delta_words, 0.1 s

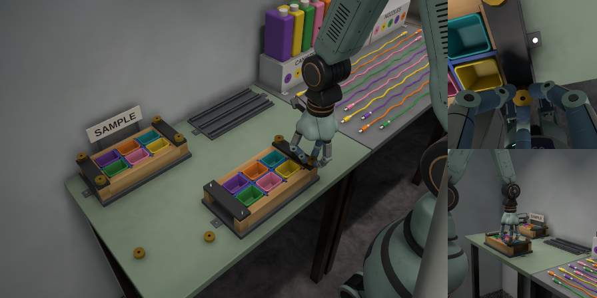R 189 635 656, 0 100 0, 100 0 -5, 18, tips 0 -17 146, 16 8 146, -14 10 146. Base. Camera 1496, -3 67 74, 100 5 0

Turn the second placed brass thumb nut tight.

R right 1 up 1 away 1 cw 7 open 3t500528482i465484472m534476470 B500500500
